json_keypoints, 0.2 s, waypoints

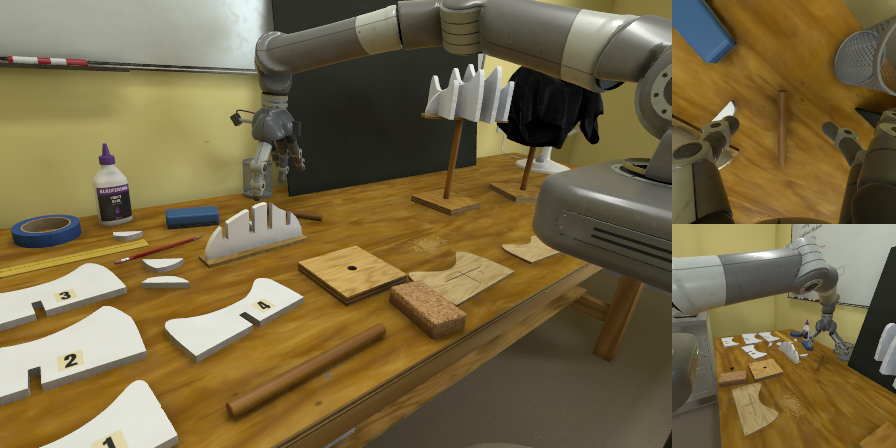R 769 175 83, 5 0 -100, 60 -80 3, 114, tips 0 -73 176, 30 123 158, 0 63 178, -30 125 157. Camera -52 648 359, 71 -59 -37, -62 -78 6
{"arm": {"points": [763.5, 174.7, 202.6, 729.6, 228.7, 81.0, 809.2, 121.5, 84.5], "thumb": [0.0, -73.4, 176.2], "index": [30.3, 123.2, 158.4], "middle": [0.0, 63.4, 178.0], "ring": [-30.3, 125.0, 156.8]}}

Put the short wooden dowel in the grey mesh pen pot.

{"arm": {"points": [762.0, 172.0, 185.5, 730.4, 218.8, 64.7, 801.2, 126.9, 66.3], "thumb": [0.0, -65.4, 176.2], "index": [30.3, 124.5, 157.2], "middle": [0.0, 51.4, 178.0], "ring": [-30.3, 124.4, 156.4]}}
